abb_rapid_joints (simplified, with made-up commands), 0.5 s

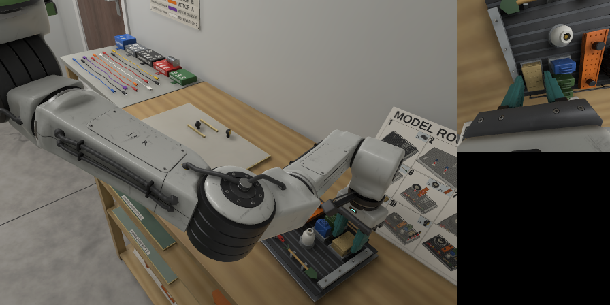R joints 74 74 -96 81 75 -82 18, 799 -379 58, -1 0 -100, 15 99 0, 42. Torso joints 469. Base. Camera 269 -532 649, 55 58 -60, 74 -67 3
MoveAbsJ [74.0,73.7,-96.5,81.1,74.9,-81.6,17.8], v10, fine, tool0;
g_MoveTo 42.4;
Set_torso [469.4];
Set_base [0.0,0.0,0.0];

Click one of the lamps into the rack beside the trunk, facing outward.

MoveAbsJ [71.9,76.1,-93.8,93.4,76.4,-87.6,39.7], v200, fine, tool0;
g_MoveTo 38.4;
